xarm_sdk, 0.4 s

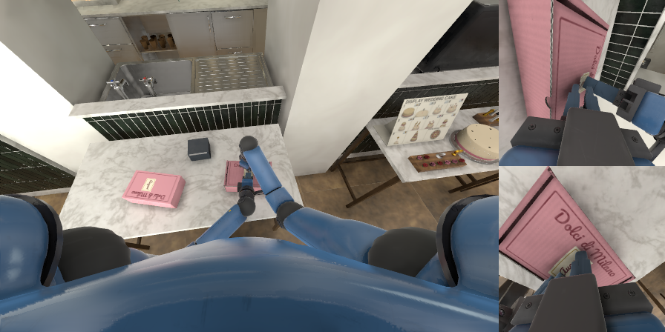R 523 3 92, 5 0 -100, 85 -53 5, 0. L 470 6 101, 85 -3 -53, 53 -2 85, 13. Base. Head 0 60. Camera 95 0 866, 50 0 -87, 0 -100 0
right.set_servo_cartesian([522.9, 3.1, 92.0, 177.2, -1.4, 58.0])
right.set_gripper_position(0)
left.set_servo_cartesian([470.5, 6.1, 101.4, 122.0, -0.1, 87.9])
left.set_gripper_position(120)
base.move(0.0, 0.0, 0.0)
head.move(0.1, 60.3)

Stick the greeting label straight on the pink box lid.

right.set_servo_cartesian([522.5, 3.1, 88.7, 177.4, -1.6, 58.0])
right.set_gripper_position(2)
left.set_servo_cartesian([437.7, 16.0, 122.3, 122.0, 0.0, 87.9])
base.move(-0.1, 0.1, 0.0)
head.move(-0.1, 60.2)
